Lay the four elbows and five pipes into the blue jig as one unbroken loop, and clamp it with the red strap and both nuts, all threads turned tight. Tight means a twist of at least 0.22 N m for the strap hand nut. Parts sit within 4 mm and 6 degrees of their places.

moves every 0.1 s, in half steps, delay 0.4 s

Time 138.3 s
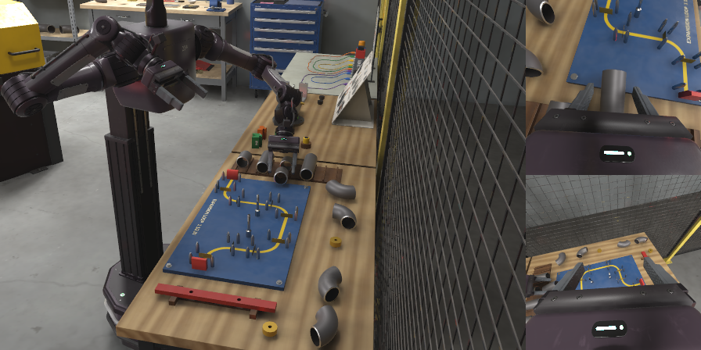C527 R460601557579551465460498408110e344603570 L523694639493574433401500510071e505629755

L499500502500500500490
L499500502500500500490
L499500502500500500490
hold
hold
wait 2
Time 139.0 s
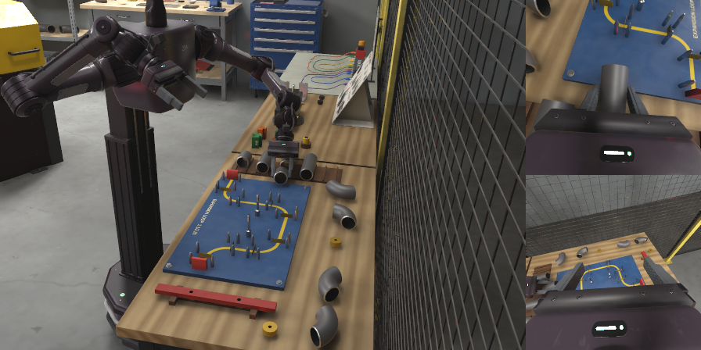C527 R460601557579551465460498408110e344603570 L523697639493574433401500511048e505631755

L499484502
L499464502
L498432499
L493412502
L479404498503502499500
L462412494505502498500
L435438486509504499500
L414466480511506498500
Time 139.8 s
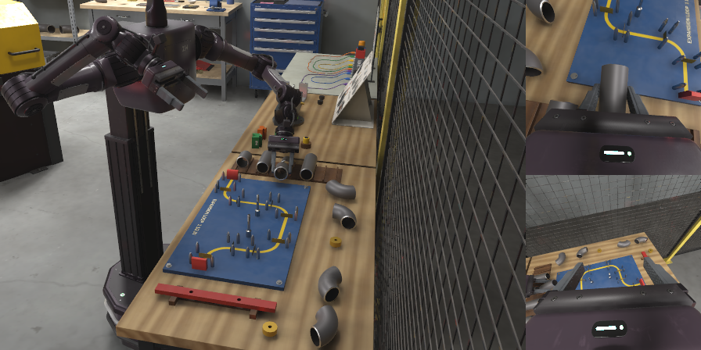C527 R460601557578551465460498408110e344604570 L523690639493574433401500510048e506628756

L403486480514506497500
L402494482514506497500
L400498481513508499500
L402500482513508499500
L410516483514506497500e513500421
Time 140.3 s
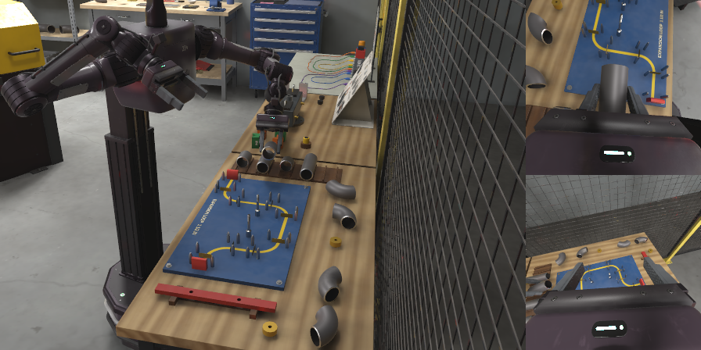C527 R460601557579551465460498408110e344604570 L510672636492579439401500513048e509623752

L420534484511504498500e510490429
L451548494506502500500e503498465
L482552502502502501500
L498540506
L500522506
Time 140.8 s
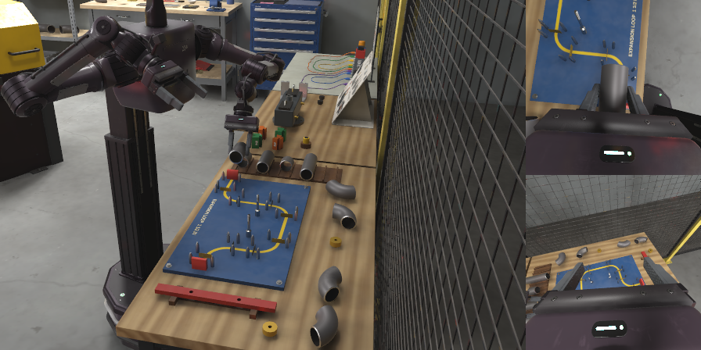C527 R460601557578551465460498408110e344603570 L483673630491587451402501519048e514624733

L501508503
hold
hold
hold
hold
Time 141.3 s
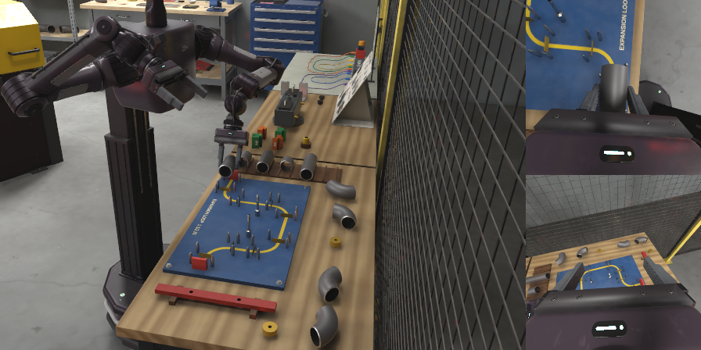C527 R460601557579551465460498408110e344603569 L477685629490588454402500521048e513626730

hold
hold
hold
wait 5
L501502503
L501506503
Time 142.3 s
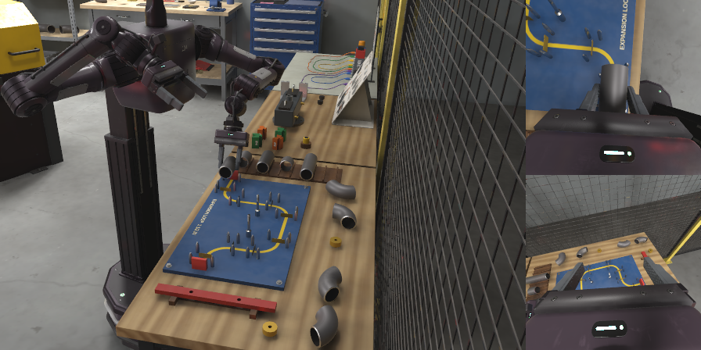C527 R460601557579551465460498408110e344603570 L477685629490588454402500521048e513626730

L501516503
L499522502
L499526504
L499524504
L500522504
L499518502
L499514502500500500500
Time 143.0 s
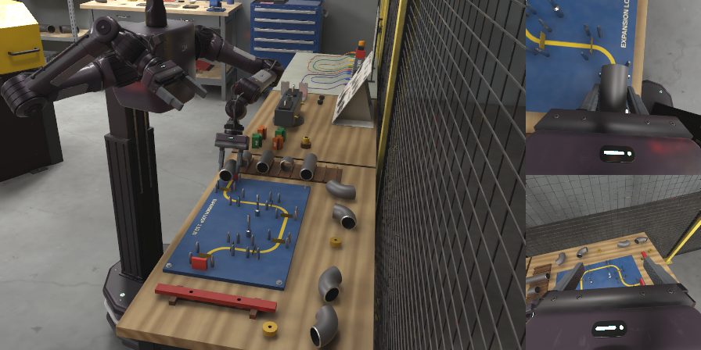C527 R460601557579551465460498408110e344603570 L478689629490588454402500521048e512628730

L499510502
L499506502
hold
hold
L499500504500500500515
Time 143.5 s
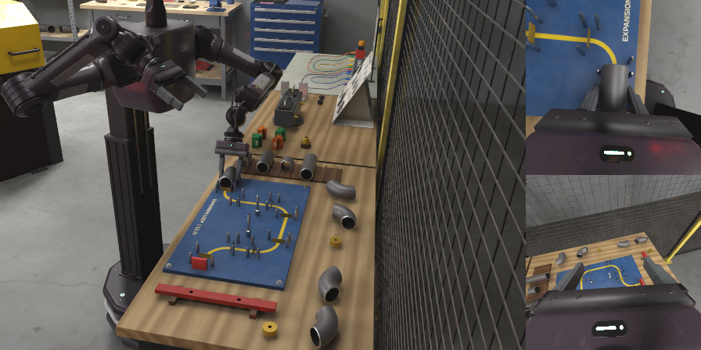C527 R460601557579551465460498408110e344603570 L478696629490588454402500521048e511631731

hold
hold
hold
hold
L499498502
hold
